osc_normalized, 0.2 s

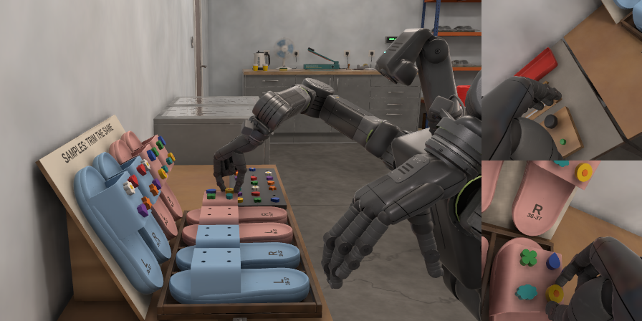R 536 -222 87, 0 1 -100, 90 -43 0, 11, tips 15 28 125, 15 64 126, 7 44 65, -10 41 57, -21 42 52. L 359 419 185, 0 0 -100, -100 0 0, 96, tips 15 12 123, 21 -106 124, 4 -106 125, -13 -107 122, -28 -104 102. Base. Camera 530 908 432, -2 -97 -24, -100 2 0

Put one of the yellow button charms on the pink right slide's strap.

[0.000, 0.000, 0.000, 0.000, 0.000, 0.000, 0.72, -0.001, -0.013, 0.001, -0.001, 0.013, 0.001, 0.000, 0.000, 0.000, 0.000, 0.000, 0.000, 0.000, 0.000, 0.000, 0.000, 0.000, 0.000, 0.000, 0.000, 0.000, -1.00, 0.000, 0.000, 0.000, 0.000, 0.000, 0.000, 0.000, 0.000, 0.000, 0.000, 0.000, 0.000, 0.000, 0.000, 0.000, 0.000, 0.000, 0.000]
